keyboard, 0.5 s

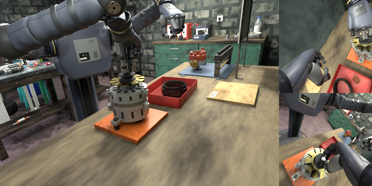R -56 138 574, 0 100 0, 16 0 99, 12, tips 15 32 124, 24 60 126, 6 57 125, -10 40 64, -22 40 58. L 114 72 711, 0 100 -1, -40 1 92, 7, tips 18 -32 107, 18 -63 108, 6 -43 74, -10 -40 66, -21 -39 60. Camera 345, -3 37 93, 100 9 0

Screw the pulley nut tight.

R> a1 f1 s1 e45 x12 thumb 1 5 -2 index -1 -2 0 middle -1 -3 -1 ring 0 0 -4 little 0 0 -2 L> x1
